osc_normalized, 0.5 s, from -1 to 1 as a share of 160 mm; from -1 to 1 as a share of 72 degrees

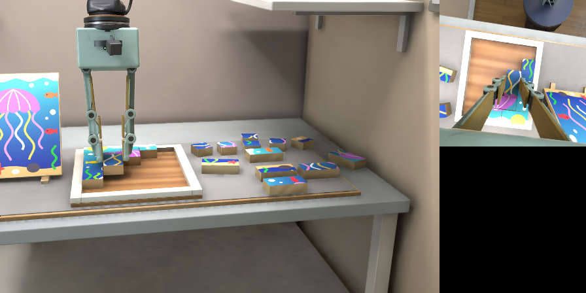R 770 -256 813, -18 0 -98, -1 100 0, 38. Base. Camera -298 -250 1164, 93 -20 -31, -20 -98 2

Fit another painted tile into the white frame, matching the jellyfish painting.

[0.001, 0.000, -0.033, -0.001, 0.000, 0.000, 0.39, 0.000, 0.000, 0.000]
